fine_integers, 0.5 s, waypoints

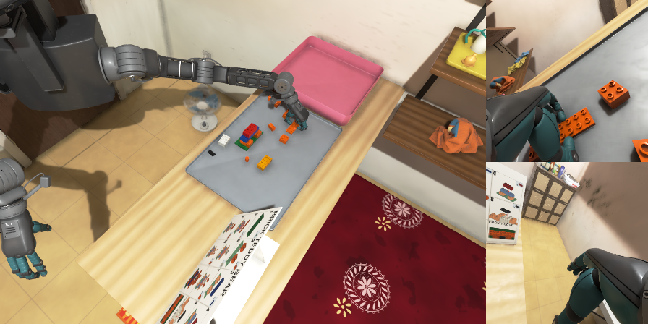R 636 10 1010, 0 0 -100, 100 0 0, 96, tips 15 -12 123, 21 106 124, 4 106 125, -13 107 122. L 171 887 780, -1 1 -100, -73 -68 0, 17, tips 16 -22 107, 18 -65 107, 6 -44 68, -10 -40 60. Base. Camera 950 423 1781, -53 16 -83, 21 98 5
63630,1041,101049,22221,22206,8,9600,1494,-1202,12307,2111,10564,12424,395,10632,12533,-1255,10667,12163,17121,88732,77975,-28786,12464,136,1706,1629,-2222,10671,1761,-6466,10748,625,-4389,6771,-985,-4023,5973,0,0,0

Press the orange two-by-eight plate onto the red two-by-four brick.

63642,999,101061,22219,22204,6,9600,1492,-1200,12307,2112,10562,12425,393,10631,12533,-1256,10666,12164,17096,88714,79069,-28801,12452,141,1302,1624,-2415,10587,1787,-6026,10682,626,-4492,6468,-985,-4121,5829,-1,3,-1
